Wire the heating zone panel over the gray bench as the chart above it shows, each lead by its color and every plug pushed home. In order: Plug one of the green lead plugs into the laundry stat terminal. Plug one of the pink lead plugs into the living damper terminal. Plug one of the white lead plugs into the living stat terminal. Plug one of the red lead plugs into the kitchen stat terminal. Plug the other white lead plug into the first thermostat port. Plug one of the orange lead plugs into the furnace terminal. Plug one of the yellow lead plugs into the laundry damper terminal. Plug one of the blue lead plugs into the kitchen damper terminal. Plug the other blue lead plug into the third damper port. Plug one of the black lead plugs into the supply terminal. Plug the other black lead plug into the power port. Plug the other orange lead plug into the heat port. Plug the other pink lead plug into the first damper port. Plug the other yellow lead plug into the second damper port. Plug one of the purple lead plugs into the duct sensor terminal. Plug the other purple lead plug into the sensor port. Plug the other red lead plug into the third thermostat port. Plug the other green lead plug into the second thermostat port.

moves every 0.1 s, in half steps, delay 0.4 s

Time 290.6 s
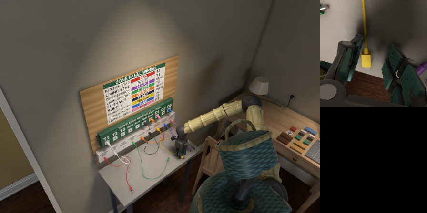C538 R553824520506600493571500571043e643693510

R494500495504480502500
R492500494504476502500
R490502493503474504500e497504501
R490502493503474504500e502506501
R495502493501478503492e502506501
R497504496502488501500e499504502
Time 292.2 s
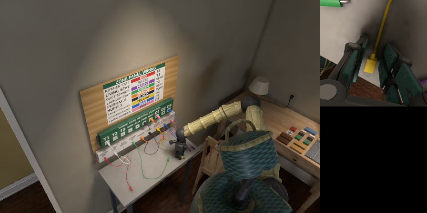C538 R550826518503600499549500587030e642694511

R501500498500498500470
hold
hold
hold
hold
hold
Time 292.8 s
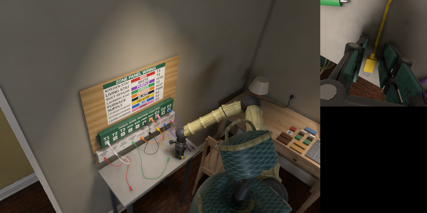C538 R550826518504600499548499588024e642694511

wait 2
R499476497
R505456491
R526454468e536468487
R547464443498504499500e551470484
R548458446498522499500e553462480
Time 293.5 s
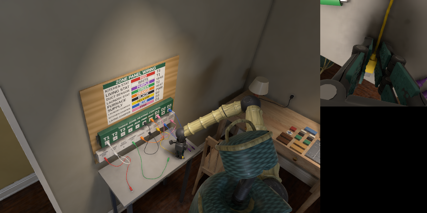C538 R550826518504600499548499588015e642694511

R535446462498542499500e545458478
R504436497500562500500e524458481
R474434532500576500500e498462486
R462432548498582499500e483464489
R461432549498582499500e480464490
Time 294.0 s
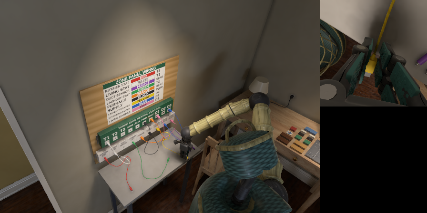C538 R558815509503600499554499584015e652685507

R463434549502582501500e480462487
R465436545502582501500
R469442542502582501500
R474448541500582500500
R479454536500582500500e479464484
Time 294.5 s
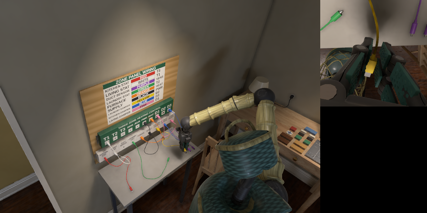C538 R554797516502600496595500530015e653674503

R482456531502582501500e481466484
R484460530502580501500
R486460531500580500500
R484460530500582500500
R484462530502582501500e467458476
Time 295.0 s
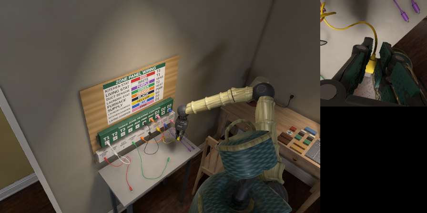C538 R546782527498600496589500454015e646663498

R485462528502582501500e465460475
R486462531500582500500e459462474
R483462532500582500500e453462473
R480466535500580500500e448468475
R470476545500580500500e435480482
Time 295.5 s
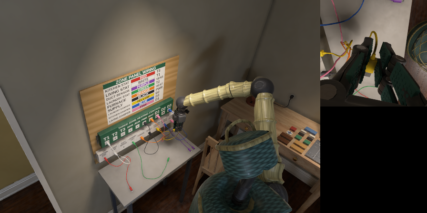C538 R542771535496600499530500405015e638652492

R462488555500578500500e423496492
R456502558502564501500e423510501
R455510556502546501500e433522508
R464510544503528499500e449526512
R474508529502512501500e469522511
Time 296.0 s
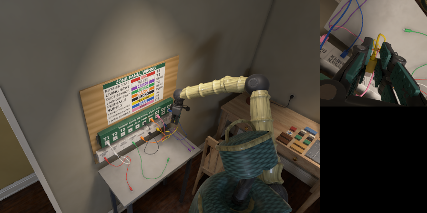C538 R536762545496600502455500411015e624644486

R488504514502502501500
R497500505
hold
hold
R495500504
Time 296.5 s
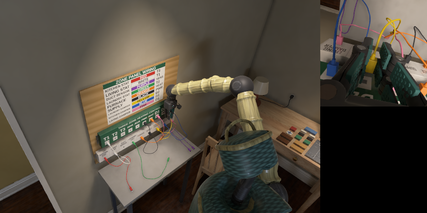C538 R526764559497600504424500435015e609649488

R490502511498502499500
R489502512
R490500511
R492498507
R492498507
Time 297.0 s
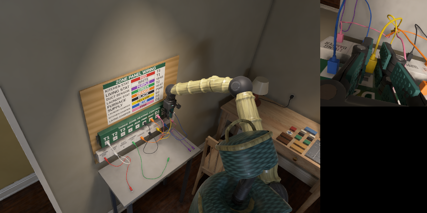C538 R525764560497600504424501434015e608650489

hold
hold
hold
R495498506503500504500
R490500511
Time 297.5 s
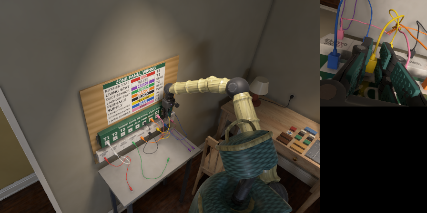C538 R523764563498600503424500435015e605653490

R490500511
R491500509
R491500509504500502500
R491500509
R495498506
R495498506
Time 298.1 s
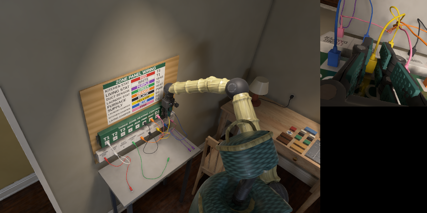C538 R523765563497600503424500435015e605654490

hold
hold
R496498503502500501510
R500498500502500501513
R501500498
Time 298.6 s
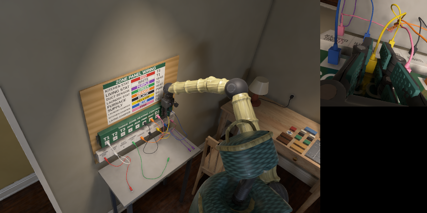C538 R522765564497600504424500435015e604654491

R503496495
R507480490
R515466483500496500520
R526468471500480500500
R538482461500462500500
R549500453500442500500
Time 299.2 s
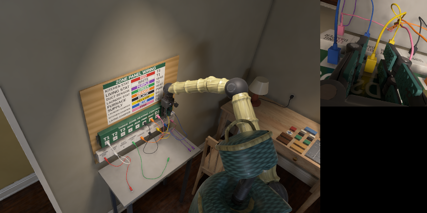C538 R522764564497600504424500435028e604653490

R557514446500426500500e592498509
R562520442500420500500e600506511
R562522442498418499500e596512511
R558522445499418497500e588518512
R554526452499418497500e584526512
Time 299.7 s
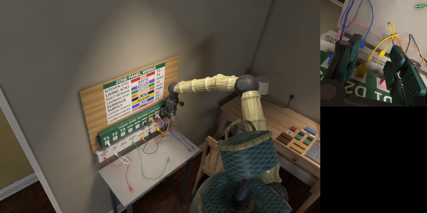C538 R530759556496600504445501417048e617646487

R550534465498418499500e572536517
R543540477498418499500e561544521
R538548488501418498500e552552525
R533552492501418498500
R533554497501418498500
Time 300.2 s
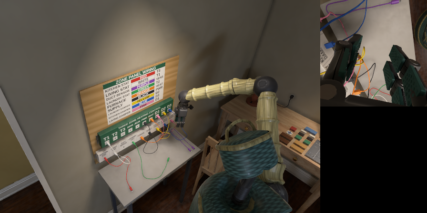C538 R547765540495600500520501402048e642650490

R532552499500418500500
R532552499500418500500e535554520
R533554497501418498500e533554519
R530554498501420498500e527550517
R528558499500422500500e522548514
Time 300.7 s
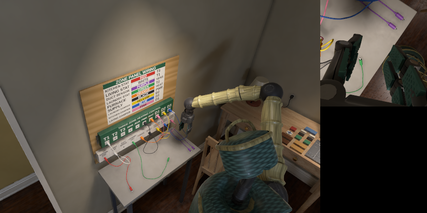C538 R557778537497600497584501445048e656663496

R521566502500432500500e510548516
R514574507501444498500e499550520
R505580512501458498500
R500578513500468500500
R497562510502478501500
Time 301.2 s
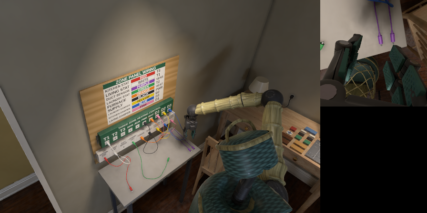C538 R566793537500600496598501519048e664677501

R498544508502486501500
R498522504500492500500
hold
R498500499
hold
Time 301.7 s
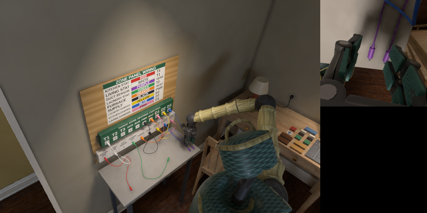C538 R567813540502600497584500554048e661689506

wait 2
R501502498502500501472e504506500
R501506498e504510502
R501510498
R498510499500502500500
R498510499
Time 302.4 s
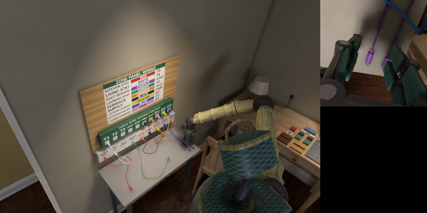C538 R567816540502600497582500557048e659691507

R499508497
R501510498
R501510498
R498510499
R498510499
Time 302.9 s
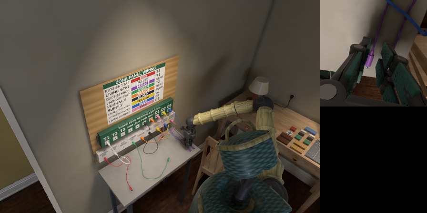C538 R567819540502600497582500557020e659693508

R500512500
R500512500
R500510500
R500508500
R500510500
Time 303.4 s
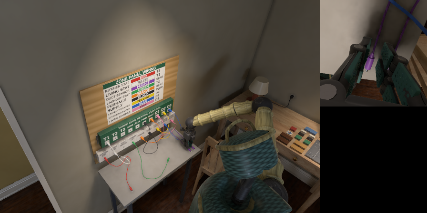C538 R567822540502600497582500557020e659694508

R498510499
R498510499
R500510500
R501510498
R500500500
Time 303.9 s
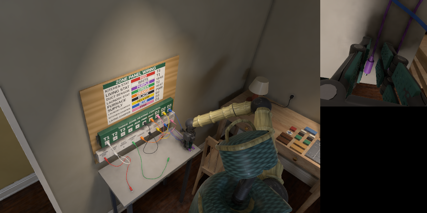C538 R567825540502600497582500557020e658696509

hold
hold
hold
hold
hold
